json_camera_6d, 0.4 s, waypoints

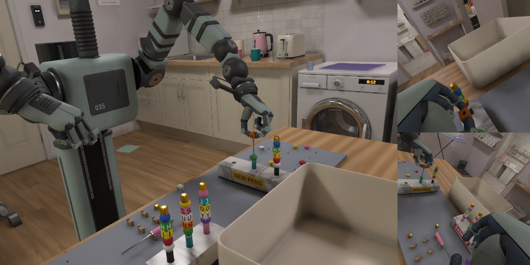R -219 24 571, 18 77 61, 95 2 -31, 14, tips 14 21 90, 14 57 92, 5 37 62, -8 34 55. L 138 15 771, -16 99 -1, -76 -12 64, 4, tips 14 -27 90, 15 -49 92, 5 -38 53, -8 -36 47. Base. Camera 410, -8 -94 -32
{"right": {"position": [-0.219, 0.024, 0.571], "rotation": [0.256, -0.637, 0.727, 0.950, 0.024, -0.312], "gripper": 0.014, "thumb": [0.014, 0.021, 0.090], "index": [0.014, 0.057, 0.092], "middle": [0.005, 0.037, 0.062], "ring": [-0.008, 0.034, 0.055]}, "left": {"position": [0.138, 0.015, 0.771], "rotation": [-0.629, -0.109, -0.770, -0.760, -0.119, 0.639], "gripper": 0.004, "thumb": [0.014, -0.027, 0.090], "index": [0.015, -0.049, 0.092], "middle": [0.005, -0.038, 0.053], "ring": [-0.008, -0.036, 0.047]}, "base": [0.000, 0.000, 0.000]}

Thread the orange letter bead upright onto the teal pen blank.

{"right": {"position": [-0.219, 0.024, 0.571], "rotation": [0.256, -0.637, 0.728, 0.950, 0.024, -0.312], "gripper": 0.014, "thumb": [0.015, 0.021, 0.091], "index": [0.014, 0.057, 0.091], "middle": [0.005, 0.037, 0.063], "ring": [-0.008, 0.034, 0.055]}, "left": {"position": [0.142, 0.055, 0.784], "rotation": [-0.630, -0.109, -0.769, -0.760, -0.118, 0.639], "gripper": 0.000, "thumb": [0.014, -0.032, 0.088], "index": [0.016, -0.043, 0.088], "middle": [0.005, -0.038, 0.053], "ring": [-0.008, -0.036, 0.047]}, "base": [0.000, 0.000, 0.000]}
